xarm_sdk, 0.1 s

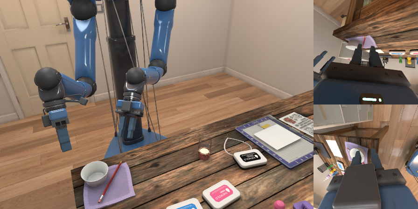R 593 -421 108, 44 -1 -90, -89 -13 -43, 32. L 598 -220 87, 53 -44 -72, 64 77 0, 24. Camera 1212 -363 558, -80 35 -49, 42 91 -4
right.set_servo_cartesian([593.3, -420.8, 108.4, -154.3, -3.9, -83.5])
right.set_gripper_position(287)
left.set_servo_cartesian([598.5, -220.3, 87.4, 179.9, 43.7, 140.3])
left.set_gripper_position(220)

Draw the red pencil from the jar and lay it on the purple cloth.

finish()
